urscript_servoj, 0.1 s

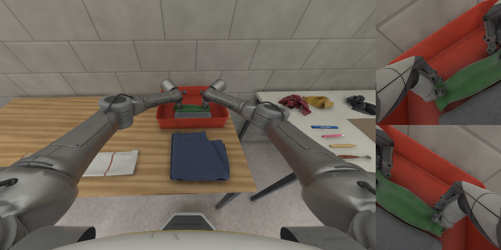R joints 66 24 -68 50 57 -48 46, 852 -119 37, -9 14 -99, 99 5 -9, 7, tips 15 31 135, 25 53 135, 8 55 138, -12 53 132. L joints 73 19 -83 47 64 -43 54, 851 60 38, -10 -13 -99, -99 4 9, 6, tips 16 -32 135, 26 -54 136, 5 -55 137, -11 -54 132. Torso joints 746. Base. Head 0 49. Camera 136 0 642, 66 0 -75, 0 -100 0
servoj([1.1481, 0.4160, -1.1791, 0.8778, 0.9873, -0.8370, 0.7944]) # right
rq_move(237) # right
set_thumb([0.015, 0.031, 0.135]) # right
set_index([0.025, 0.053, 0.135]) # right
set_middle([0.008, 0.055, 0.138]) # right
set_ring([-0.012, 0.053, 0.132]) # right
servoj([1.2670, 0.3381, -1.4447, 0.8162, 1.1207, -0.7543, 0.9472]) # left
rq_move(241) # left
set_thumb([0.016, -0.032, 0.135]) # left
set_index([0.026, -0.054, 0.136]) # left
set_middle([0.005, -0.055, 0.137]) # left
set_ring([-0.011, -0.054, 0.132]) # left
set_torso([0.746])
set_base([0.000, 0.000, 0.0000])
set_head([0.0013, 0.8481])

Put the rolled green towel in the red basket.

servoj([1.1459, 0.4299, -1.1762, 0.9097, 1.0040, -0.8703, 0.7871]) # right
rq_move(255) # right
set_thumb([0.020, 0.071, 0.118]) # right
set_index([0.019, 0.032, 0.125]) # right
set_middle([0.005, 0.040, 0.130]) # right
set_ring([-0.011, 0.047, 0.129]) # right
servoj([1.2773, 0.3596, -1.4730, 0.8595, 1.1517, -0.7700, 0.9678]) # left
rq_move(255) # left
set_thumb([0.021, -0.073, 0.118]) # left
set_index([0.019, -0.033, 0.125]) # left
set_middle([0.005, -0.041, 0.130]) # left
set_ring([-0.011, -0.052, 0.131]) # left
set_base([0.000, 0.000, -0.0001])
